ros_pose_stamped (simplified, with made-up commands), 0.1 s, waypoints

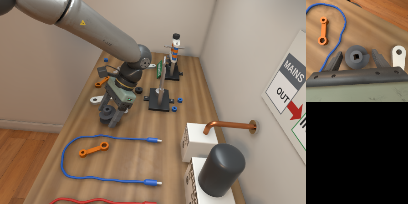R 529 -51 27, -48 13 -86, 27 96 0, 78. Base. Camera 252 -438 493, 62 45 -64, 66 -75 10
pose: {position: {x: 0.5286, y: -0.0512, z: 0.0265}, orientation: {x: -0.132, y: -0.957, z: -0.034, w: 0.258}}
gripper: {position: 0.0778}
base: {forward: 0.0000, left: 0.0000, turn_left: 0.000}

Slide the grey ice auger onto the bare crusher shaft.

pose: {position: {x: 0.5286, y: -0.0512, z: 0.0266}, orientation: {x: -0.131, y: -0.956, z: -0.034, w: 0.258}}
gripper: {position: 0.0402}
base: {forward: -0.0004, left: -0.0002, turn_left: 0.000}
